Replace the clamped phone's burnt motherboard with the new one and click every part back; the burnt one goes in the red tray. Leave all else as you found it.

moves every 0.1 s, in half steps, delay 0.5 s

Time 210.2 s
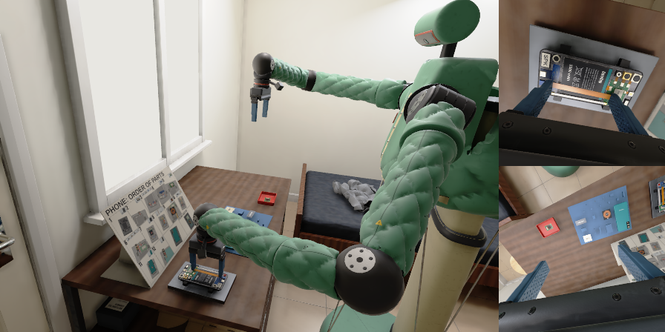C521 R515556540500600500460500409110e587518643 L475670435500600500404500527090e562585347

hold
L502496501500500500497
hold
L502496500500500500497
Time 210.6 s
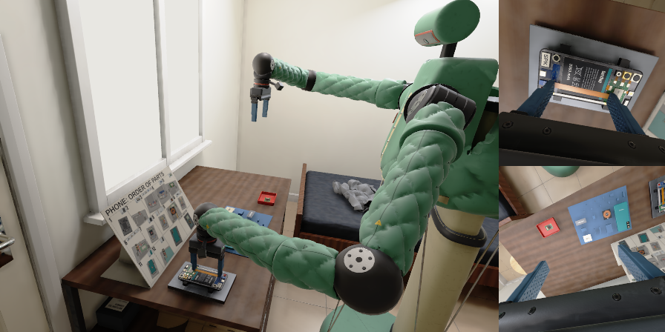C521 R515556540500600500460500409110e587518643 L475670436500600500404500527084e561585347

hold
L502496500500500500497
L502498501
L502496501500500502497
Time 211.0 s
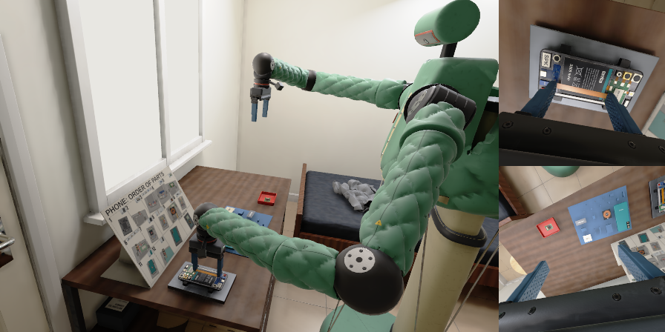C521 R515556540500600500460500409110e587518643 L475670436500600500404500527078e561585347

L502498501
L502500500
L502504501
L502506501
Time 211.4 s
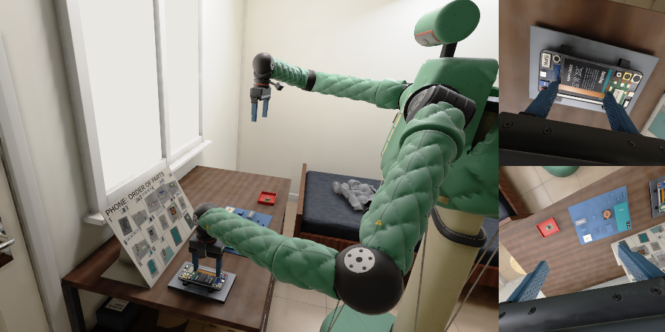C521 R515556540500600500460500409110e587518643 L475670435501600500404501527072e561585347

L504508499
L504514499
L504518499
L502520500
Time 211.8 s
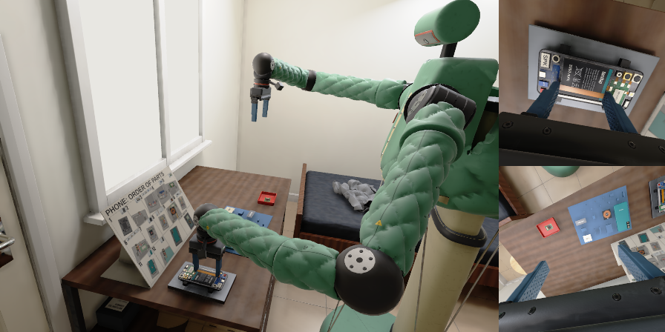C521 R515556540500600500460500409110e587518643 L475670436500600500404500527069e562585347

L502522500
hold
hold
L504508499
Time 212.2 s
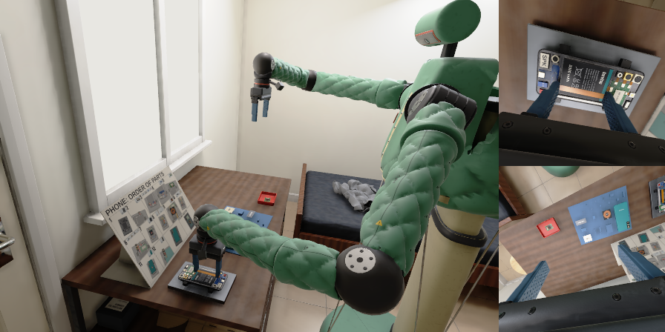C521 R515556540500600500460500409110e587518643 L475671436500600500404500527068e562586347

L504492499
L504480501
L504468507
L508468533
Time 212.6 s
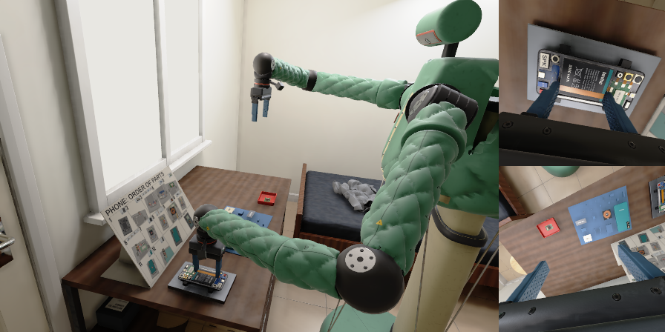C521 R515556540500600500460500409110e586518642 L475671436500600500404500527068e561586348

L512478561500500500497
L514488583
L511490598500502500496
L510494604
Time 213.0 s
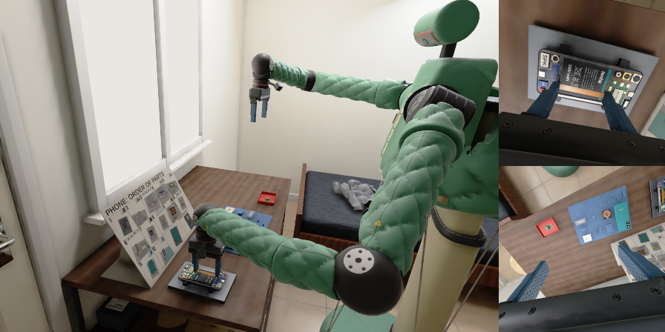C521 R514557540501600500460500409110e586518642 L475669436500600500404500527069e561586347

L513494606500502500497
L514494602
L514494604500500500497
L515494605
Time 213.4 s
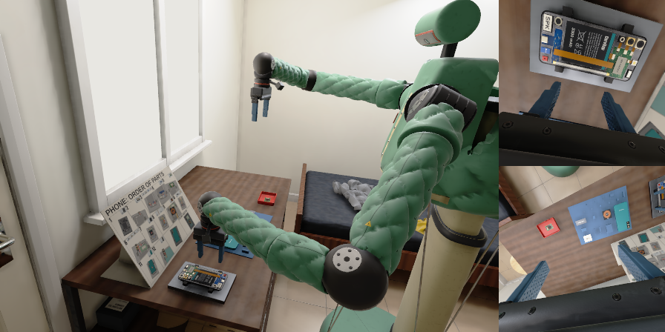C521 R515556540500600500460500409110e587518643 L477665450500600500404500527065e558589352

L514496604499502502497
L513498606
L513498606500502500497
L515500605
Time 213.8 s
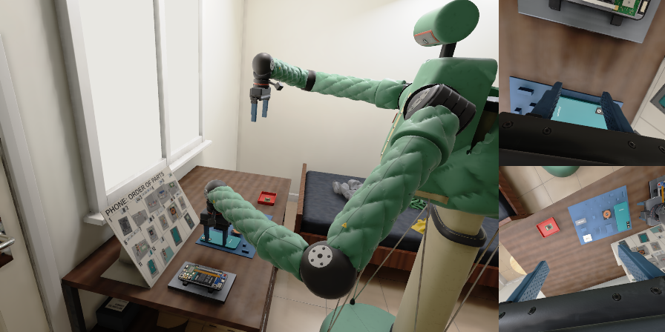C521 R514556540500600500460500409110e586518643 L478665473500600500404500528058e552599367

L512500604500500502497
L514502602
L514502604
L514504602500502500500
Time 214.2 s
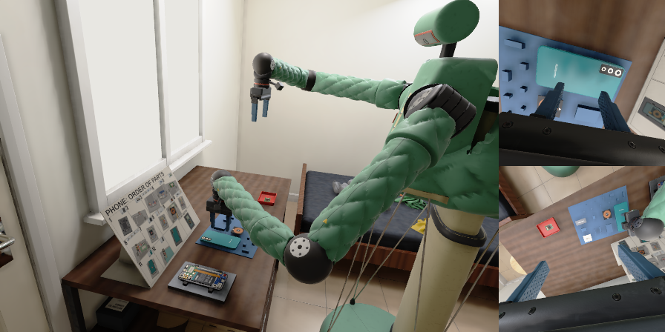C521 R515556540500600500460500409110e586518643 L481665496500600500404500529052e546607385

L514504604
L512508596
L510512586
L508520558500502502500
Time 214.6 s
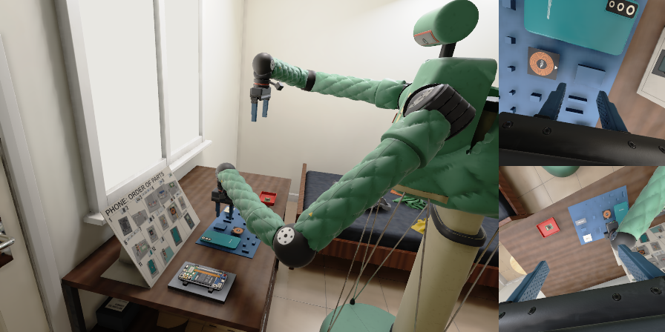C521 R515556540500600500460500409110e586518642 L483666519500600500404500529050e541613404

L506522535
L506516515
L503508503
hold
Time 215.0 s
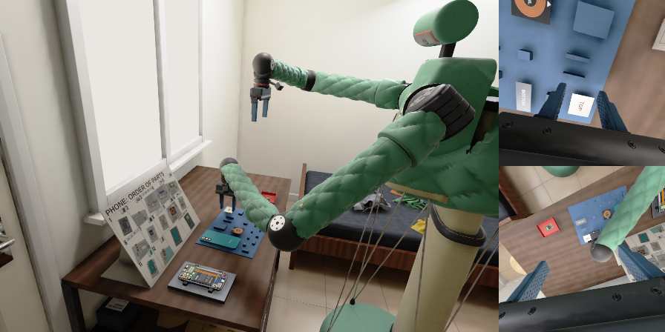C521 R515556540500600500460500409110e586518642 L485668541500600499405500530050e539616424

hold
hold
L502502501
L502506501
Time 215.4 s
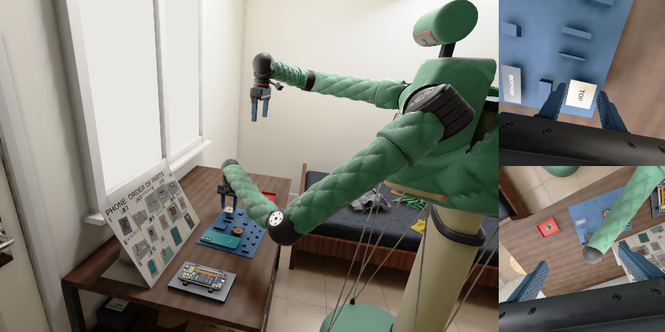C521 R515556540500600500460500409110e586518642 L485673548500600499405500531050e539617433

L502506500
L502504500
L502504500
hold
hold
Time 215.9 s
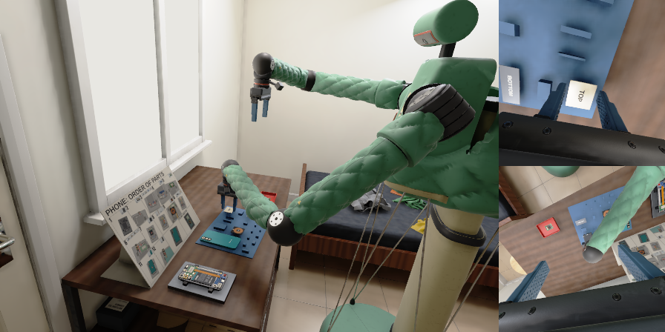C521 R515556540500600500460500409110e586518642 L485673548499600500405499531050e539618433

hold
L502498500500500500477
hold
hold
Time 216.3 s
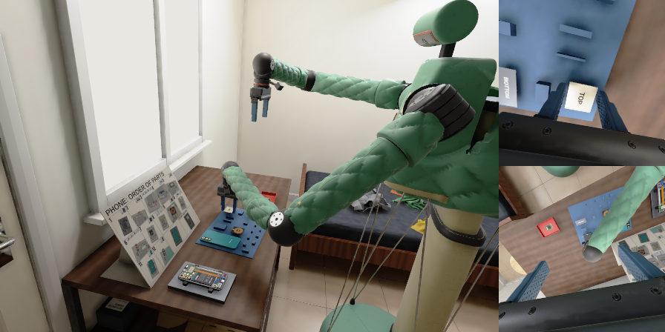C521 R515556540500600500460500409110e586518642 L485675548499600500405499531050e540618433

hold
hold
hold
L502482501
L501468498
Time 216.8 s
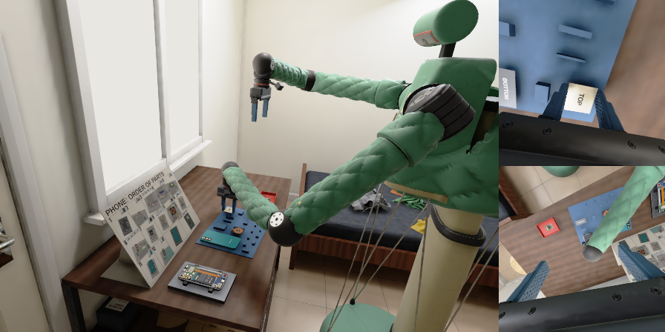C521 R515556540500600500460500409110e586518642 L485676548500600500405500531043e540618433

L497464478
L491464455
L483470426
L480480406500498498500
L478486396
L477488394
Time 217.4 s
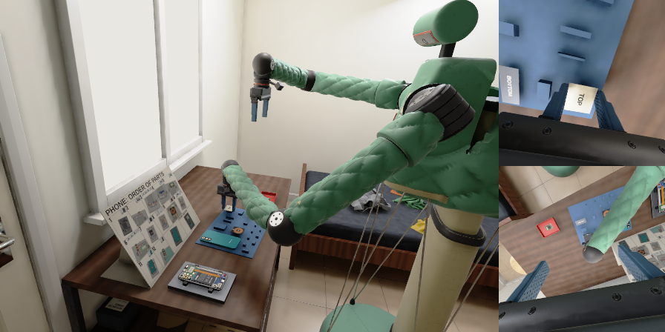C521 R515556540500600500460500409110e586518642 L485672547499600500405499531042e539617432

L476490399
L476494401500498500500
L476494399
L475492395
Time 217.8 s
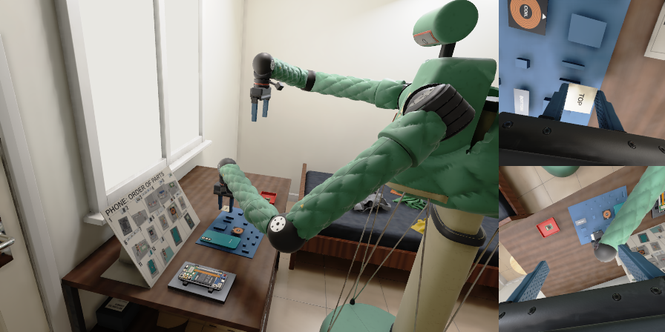C521 R515556540500600500460500409110e586518642 L482667532500600500405500531042e539615419

L477494394
L477494394500498500500
L478498398
L476498397
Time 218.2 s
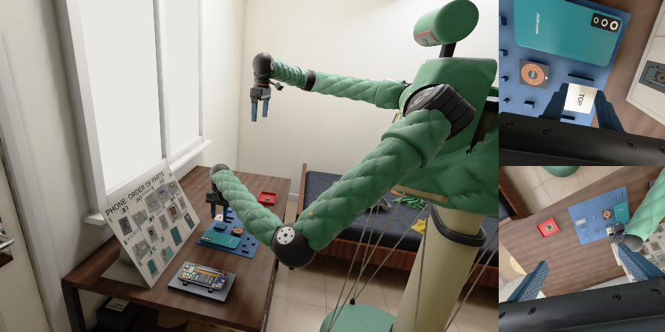C521 R515556540500600500460500409110e586518642 L476665509500600500405500530042e541611400

L475496395
L477498394498498500500
L476500397
L478502400
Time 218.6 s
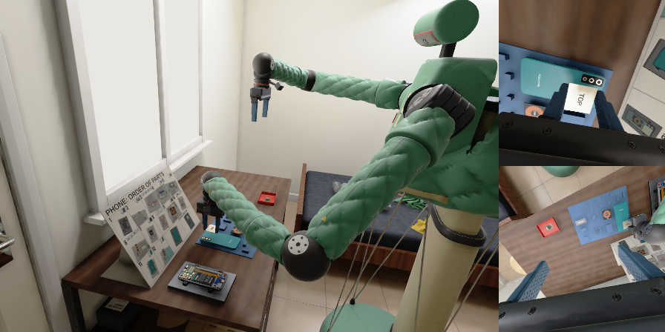C521 R515556540500600500460500409110e586518642 L471665486500600500404500529042e545604383

L479502404500498500500
L483502418
L487508437
L489510455
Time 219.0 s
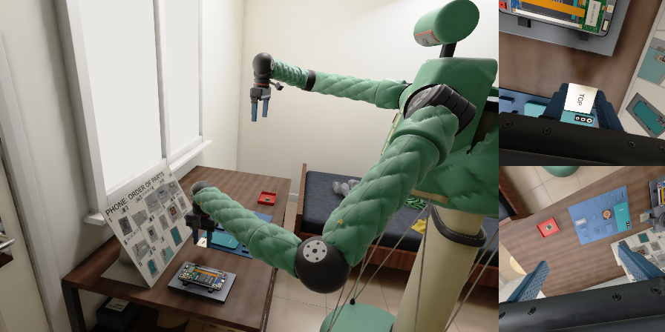C521 R515556540500600500460500409110e586518643 L465665463500600500404500528042e549597368

L497510480
L501506494
hold
hold
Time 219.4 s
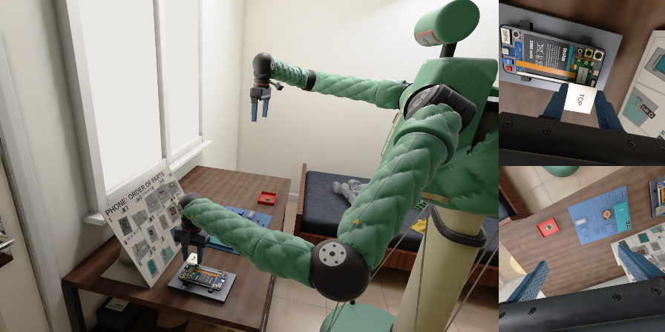C521 R515556540500600500460500409110e587518643 L461666442500600500404500527042e554591358

hold
hold
L502502501
L502506501
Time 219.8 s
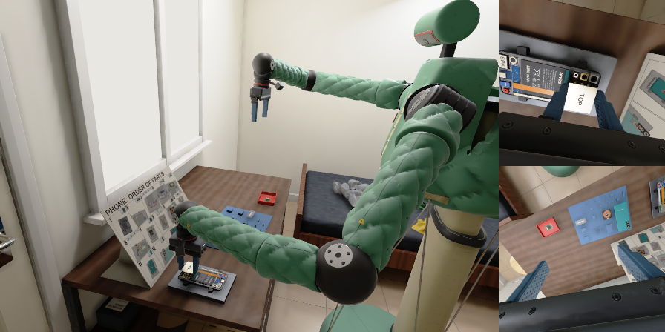C521 R515556540500600500460500409110e587518643 L459669436500600500404500527042e555590356

L502504500
L502500500
hold
L504498501500500500510
L502496501500500500509
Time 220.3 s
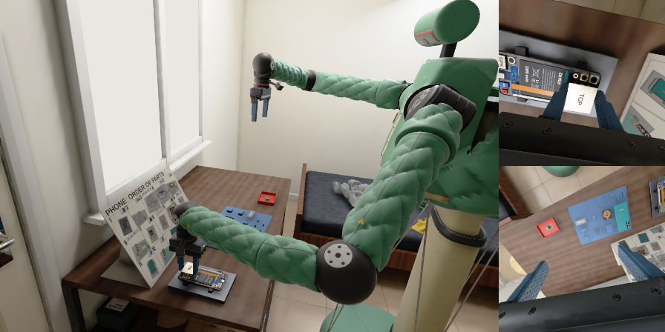C521 R515556540500600500460500409110e587518643 L459670436500600500404500527042e555590356

L502496501
hold
hold
L502490500
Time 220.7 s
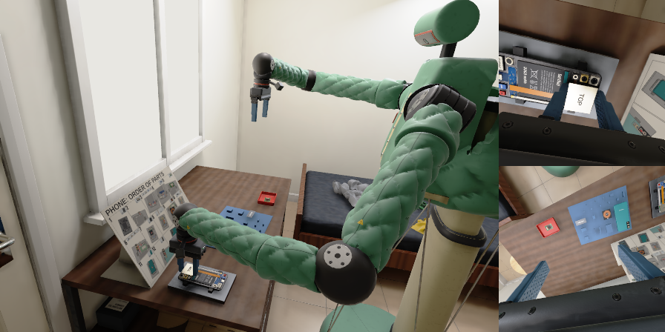C521 R515556540500600500460500409110e587518643 L459671436500600500404500527042e555590356

L502486501
L507488511
L509492519
L506496515
L503496505
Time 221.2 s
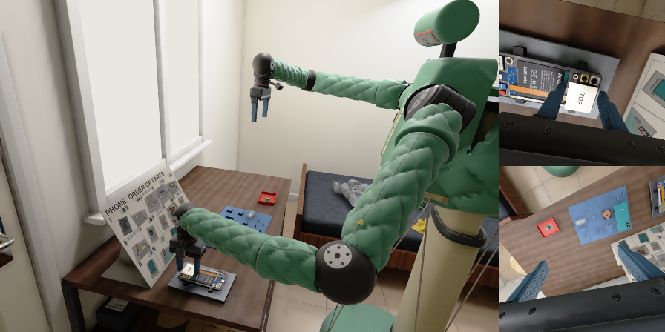C521 R515556540500600500460500409110e587518643 L459671436500600500404500527051e555590356

hold
hold
L504496501500500502469
hold
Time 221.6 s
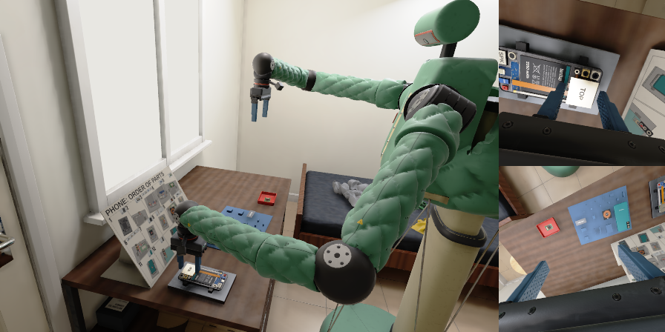C521 R515556540500600500460500409110e587518643 L460669438500600500404500527051e555590356

L502496500
hold
hold
L502500501
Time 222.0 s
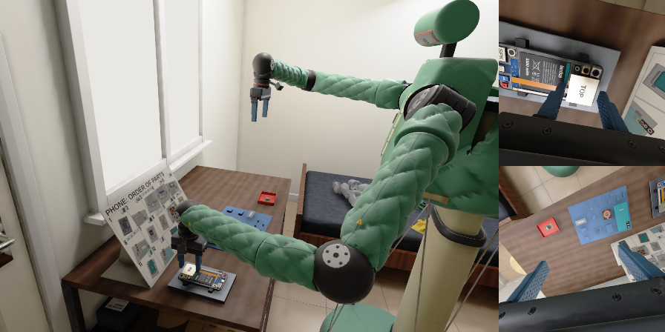C521 R515556540500600500460500409110e587518643 L460669438500600500404500527051e555591357

L502504501
L502506501
L502506500
L502510500
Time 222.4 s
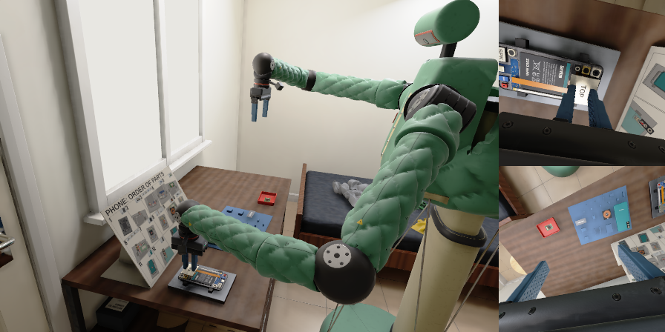C521 R515556540500600500460500409110e587518643 L460669438500600500404500527020e555590356

L502516500
L502520500
L502520500
L502522500
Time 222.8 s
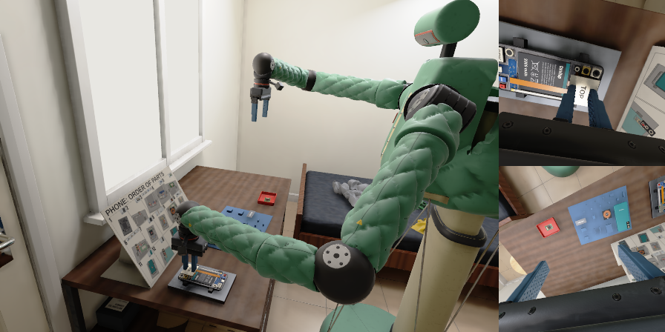C521 R515556540500600500460500409110e587518643 L460670438500600500404500527020e555591357

hold
hold
L504506499
L504492499
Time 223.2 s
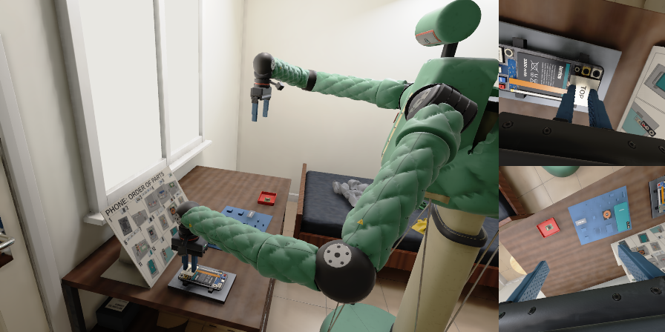C521 R515556540500600500460500409110e586518643 L460671438500600500404500527021e555591357

L504480501
L508468506500498500500
L521468526500490500500
L531476544500482500535
L533488552500474500500
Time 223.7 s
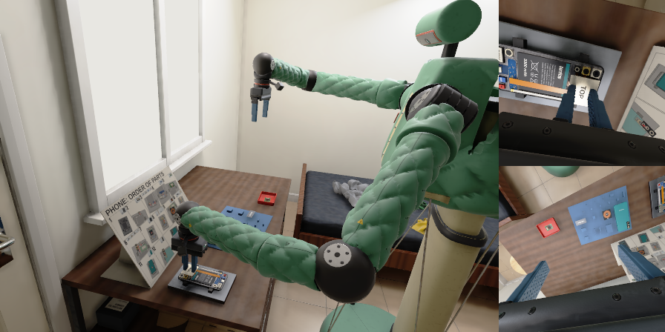C521 R515556540500600500460500409110e586518642 L460671438500600500404500527021e555591357

L531494552500466500500
L531496554500464500500
L533494554500466500500
L535494553500466500500
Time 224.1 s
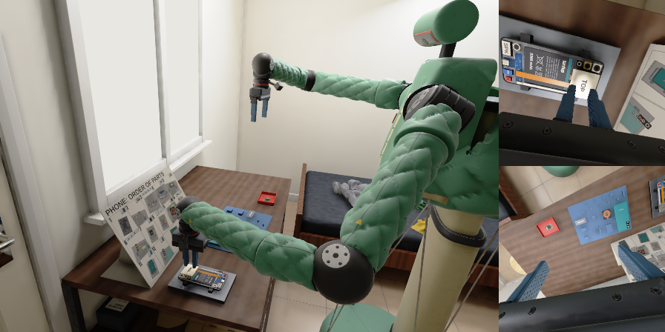C521 R514556540500600500459500409110e587518643 L461666441500600500403500524020e554590356

L535494553500464500500
L533496554500464500500
L534496556500464500500
L533498554500466500500
